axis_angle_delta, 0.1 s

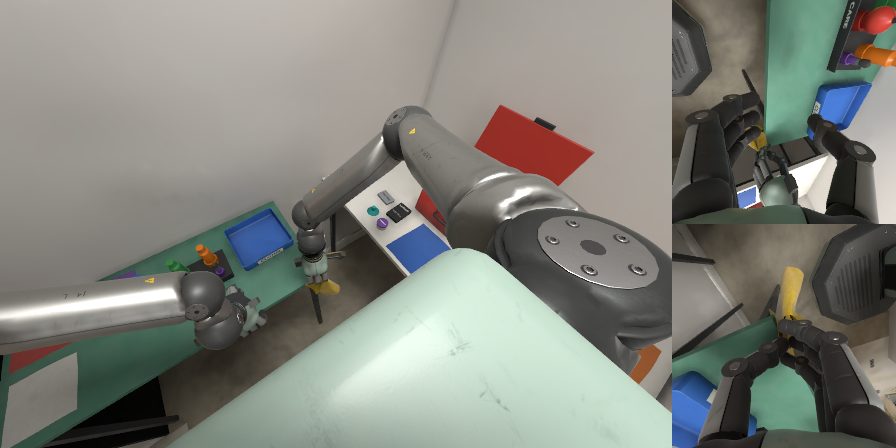R 428 -169 35, 0 1 -100, -94 34 0, 0, tips 0 -3 142, 23 2 144, 0 13 148, -23 1 144. L 407 52 148, 42 -9 -90, 91 4 42, 56, tips 0 37 145, 23 -36 147, 0 -36 146, -23 -36 146. Base. Camera 116 -41 807, 48 -32 -82, -55 -83 0

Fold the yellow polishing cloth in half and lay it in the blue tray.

right position: 1.0 0.7 -0.2; rotation: -0.12 -0.17 0.98 2.0; gripper: 0.1; thumb: 0.0 0.6 -0.3; index: 0.0 0.0 0.0; middle: 0.0 -1.0 -0.4; ring: 0.0 0.1 0.0
left position: 0.0 0.0 0.0; rotation: -0.32 -0.93 -0.19 0.1; gripper: 5.6; thumb: 0.0 0.0 0.0; index: 0.0 0.0 0.0; middle: 0.0 0.0 0.0; ring: 0.0 0.0 0.0
base: 0.0 0.0 0.0
